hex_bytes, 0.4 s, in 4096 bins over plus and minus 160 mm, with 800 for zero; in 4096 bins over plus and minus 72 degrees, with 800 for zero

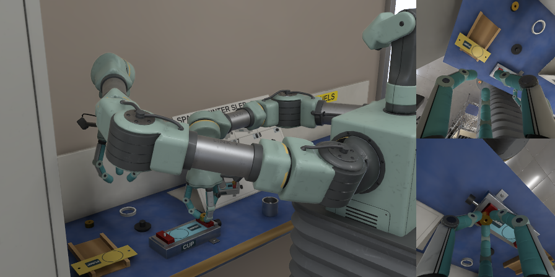R -14 615 1189, 0 100 0, -66 0 -75, 17, tips 0 -16 146, 15 8 146, -15 9 146. L -210 451 1079, 0 100 0, -17 0 99, 37, tips 0 26 146, 23 -13 146, -23 -13 147. Base. Camera 672, 0 32 95, 100 1 0

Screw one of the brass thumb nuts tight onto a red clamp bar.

804800802803803849FAF800800800800800800800800800800800800800800800BC6800800800800800800800800800800800800
